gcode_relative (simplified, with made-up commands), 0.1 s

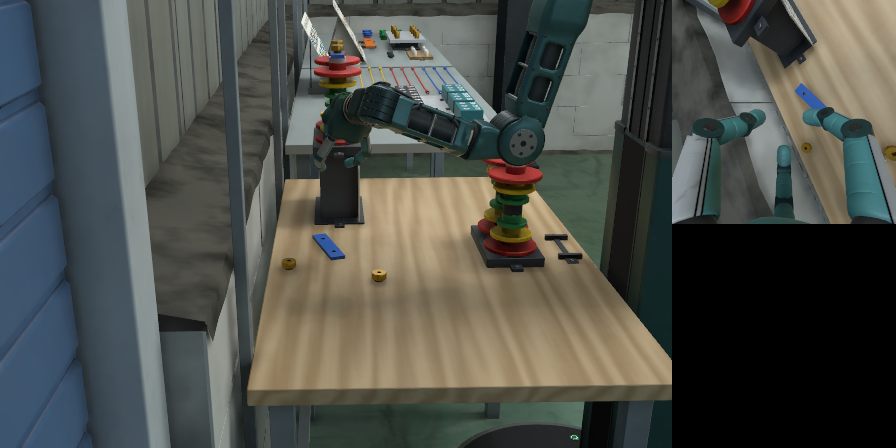R 499 -131 221, 27 -55 -79, -34 71 -61, 51, tips 0 -33 153, 29 17 153, -29 17 153. Base. Camera 480 1436 650, 1 -94 -35, -100 -1 -1

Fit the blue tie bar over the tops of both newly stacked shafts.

G91 G1 X0.0 Y0.0 Z0.0 A0.0 B0.0 C0.0 S55.5
M100 (thumb) 0.0 -3.9 1.0
M100 (index) 3.3 2.0 1.4
M100 (middle) -3.4 1.6 1.0
